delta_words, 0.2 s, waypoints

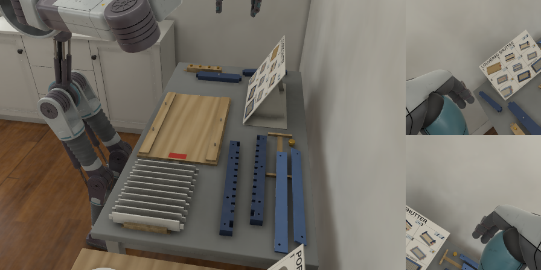R 119 412 1310, 0 100 0, 99 0 -16, 100, tips 22 -3 153, 30 118 155, 6 118 154. L -22 453 1935, 1 100 0, -95 1 30, 100, tips 22 3 153, 30 -118 155, 6 -118 154. Base. Camera 1736, 0 59 81, 100 0 0

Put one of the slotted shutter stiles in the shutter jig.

R down 51 near 39 tipaway 0 close 19t500511500i500490500m500489500 L left 18 down 54 near 26 cw 11 close 18t500489500i500510500m500511500 B500500500
